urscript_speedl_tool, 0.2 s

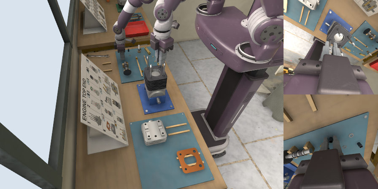R -152 765 1030, 1 100 0, -7 0 100, 18. L 72 496 640, 0 100 0, -57 0 82, 14. Base. Camera 787, -2 75 66, 100 2 0

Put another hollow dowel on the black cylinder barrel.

speedl(in_tool([-0.002, 0.000, 0.001, -0.03, 0.00, 0.00]), a=5) # right
rq_move(215) # right
speedl(in_tool([0.057, -0.191, 0.125, 0.00, -0.01, -0.71]), a=5) # left
rq_move(218) # left
set_base([0.000, 0.000, 0.00])
